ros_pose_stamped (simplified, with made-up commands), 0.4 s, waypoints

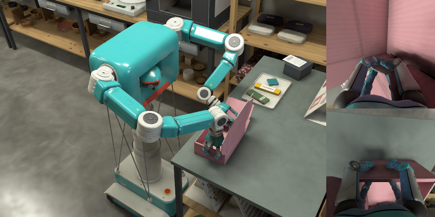R 509 -106 46, -1 -2 -100, -76 65 -1, 52, tips 0 -28 123, 24 0 124, 0 38 123, -38 0 123. L 506 112 50, 86 4 -51, -33 -72 -61, 0, tips 0 6 121, 7 0 122, 0 -8 122, -8 0 122. Base. Camera 1000 -1045 1206, -48 59 -65, 80 59 -6
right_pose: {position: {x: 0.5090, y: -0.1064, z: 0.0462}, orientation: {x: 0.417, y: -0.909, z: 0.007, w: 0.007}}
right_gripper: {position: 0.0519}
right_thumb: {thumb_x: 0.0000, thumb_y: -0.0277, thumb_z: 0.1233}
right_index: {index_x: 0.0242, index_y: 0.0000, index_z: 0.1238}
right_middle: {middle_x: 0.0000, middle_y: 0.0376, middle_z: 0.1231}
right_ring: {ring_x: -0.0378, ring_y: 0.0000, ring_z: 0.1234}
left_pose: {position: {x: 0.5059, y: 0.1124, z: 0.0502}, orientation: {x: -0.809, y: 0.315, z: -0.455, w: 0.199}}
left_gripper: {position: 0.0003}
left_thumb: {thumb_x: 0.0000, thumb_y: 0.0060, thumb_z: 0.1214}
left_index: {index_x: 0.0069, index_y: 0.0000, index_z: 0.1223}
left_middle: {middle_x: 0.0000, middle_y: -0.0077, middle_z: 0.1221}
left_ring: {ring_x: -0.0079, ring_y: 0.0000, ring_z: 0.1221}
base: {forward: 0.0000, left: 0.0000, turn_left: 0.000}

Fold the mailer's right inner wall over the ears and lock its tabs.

right_pose: {position: {x: 0.5113, y: -0.1101, z: 0.0395}, orientation: {x: 0.417, y: -0.909, z: 0.007, w: 0.007}}
right_gripper: {position: 0.0193}
right_thumb: {thumb_x: 0.0000, thumb_y: -0.0144, thumb_z: 0.1191}
right_index: {index_x: 0.0109, index_y: 0.0000, index_z: 0.1172}
right_middle: {middle_x: 0.0000, middle_y: 0.0195, middle_z: 0.1195}
right_ring: {ring_x: -0.0195, ring_y: 0.0000, ring_z: 0.1198}
left_pose: {position: {x: 0.5047, y: 0.1135, z: 0.0439}, orientation: {x: -0.801, y: 0.312, z: -0.467, w: 0.208}}
left_gripper: {position: 0.0000}
left_thumb: {thumb_x: 0.0000, thumb_y: -0.0191, thumb_z: 0.0994}
left_index: {index_x: -0.0321, index_y: -0.0020, index_z: 0.0793}
left_middle: {middle_x: 0.0000, middle_y: 0.0313, middle_z: 0.0751}
left_ring: {ring_x: 0.0311, ring_y: -0.0020, ring_z: 0.0801}
base: {forward: 0.0002, left: 0.0000, turn_left: 0.000}
